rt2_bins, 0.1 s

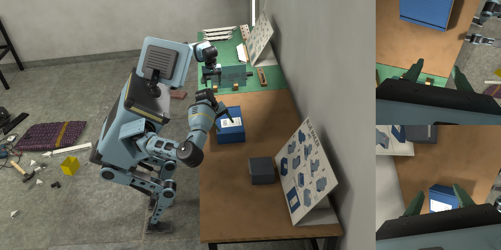R 518 -196 202, 42 -1 -91, -88 -24 -41, 70. L 488 202 201, 1 -1 -100, -100 1 -1, 70. Base. Camera 435 -1563 1326, -6 78 -63, 99 -2 -12

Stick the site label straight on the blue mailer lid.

1 128 128 128 128 128 128 92 128 128 128 128 128 128 94 128 128 128
